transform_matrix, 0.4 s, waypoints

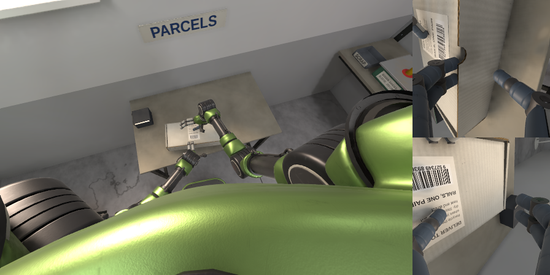R 504 17 944, 3 74 -67, 0 67 74, 90, tips 0 -55 145, 12 52 147, -12 52 147. L 385 22 870, 73 -3 -68, -68 2 -73, 43, tips 0 24 145, 12 -35 148, -12 -35 147. Base. Head -12 69. Camera 81 -13 1815, 36 -7 -93, -20 -98 0
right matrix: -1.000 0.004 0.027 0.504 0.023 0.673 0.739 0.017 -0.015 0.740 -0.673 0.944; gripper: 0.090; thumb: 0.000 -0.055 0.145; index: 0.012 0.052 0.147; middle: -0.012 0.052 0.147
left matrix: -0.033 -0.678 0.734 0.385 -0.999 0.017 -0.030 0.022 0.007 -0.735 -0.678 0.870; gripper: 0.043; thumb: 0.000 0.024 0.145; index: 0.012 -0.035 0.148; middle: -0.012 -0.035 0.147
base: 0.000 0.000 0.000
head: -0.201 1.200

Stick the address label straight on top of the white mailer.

right matrix: -1.000 0.013 0.018 0.456 0.022 0.669 0.743 0.018 -0.003 0.743 -0.669 0.941; gripper: 0.095; thumb: 0.000 -0.059 0.144; index: 0.012 0.051 0.147
left matrix: -0.027 -0.707 0.707 0.386 -1.000 0.017 -0.021 0.027 0.003 -0.707 -0.707 0.859; gripper: 0.026; thumb: 0.000 0.029 0.145; index: 0.012 -0.015 0.144; middle: -0.012 -0.015 0.145
